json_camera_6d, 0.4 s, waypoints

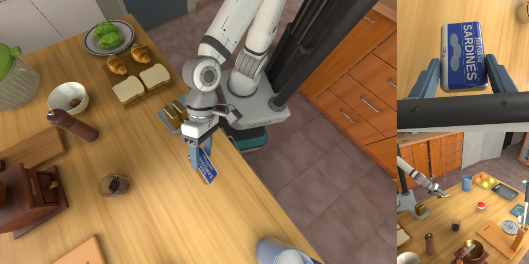R 9 73 448, 1 89 45, -53 39 -76, 57. Camera 551, -1 -37 -93
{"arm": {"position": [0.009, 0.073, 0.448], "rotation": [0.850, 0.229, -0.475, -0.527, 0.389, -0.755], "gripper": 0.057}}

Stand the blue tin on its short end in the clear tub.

{"arm": {"position": [0.021, -0.034, 0.454], "rotation": [0.999, 0.046, 0.023, -0.008, 0.587, -0.810], "gripper": 0.047}}
